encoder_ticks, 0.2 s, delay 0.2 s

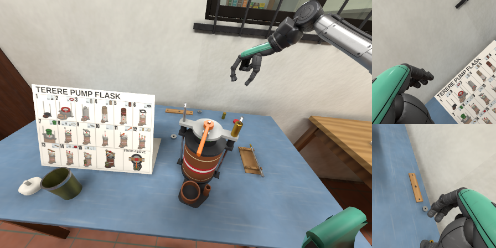R joints 131 71 -97 80 108 -75 -16, 581 -400 307, -1 3 -100, 90 44 1, 38, tips 15 20 124, 24 73 126, 7 73 125, -10 40 66, -21 39 59. L joints 76 75 0 99 106 -96 -7, 431 371 471, 30 -21 -93, -76 54 -36, 96, tips 15 12 123, 21 -106 124, 4 -106 125, -13 -107 122, -28 -104 102. Torso joints 161. Base. Head -19 27. Camera 190 -29 471, 71 -29 -64, -31 -95 7
3536,2856,948,2957,3272,1199,1871,38,15,20,124,24,73,126,7,73,125,-10,40,66,-21,39,59,2911,2904,2049,3180,3254,957,1972,96,15,12,123,21,-106,124,4,-106,125,-13,-107,122,-28,-104,102,161,0,0,2048,1835,2357

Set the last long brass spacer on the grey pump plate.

3448,2767,906,2821,3119,1338,2088,38,15,21,124,24,74,126,7,73,125,-10,40,66,-21,39,59,2911,2903,2048,3180,3254,957,1972,96,15,12,123,21,-106,124,4,-106,125,-13,-107,122,-28,-104,102,161,0,0,2048,1835,2357
